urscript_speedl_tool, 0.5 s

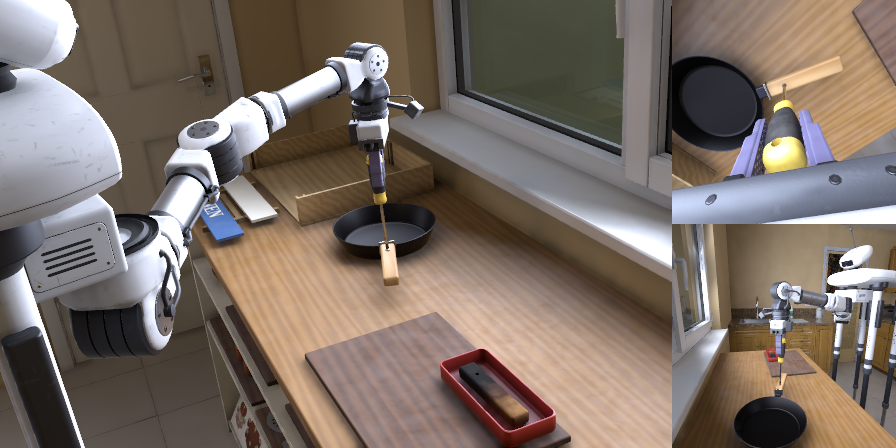R 16 540 1428, 0 100 -1, -14 -1 -99, 33. Base. Camera 760, -5 40 91, 99 12 0

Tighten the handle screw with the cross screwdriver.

speedl(in_tool([-0.007, 0.003, -0.012, 0.00, 0.00, -0.23]), a=5)
rq_move(190)
set_base([0.000, 0.000, 0.000])
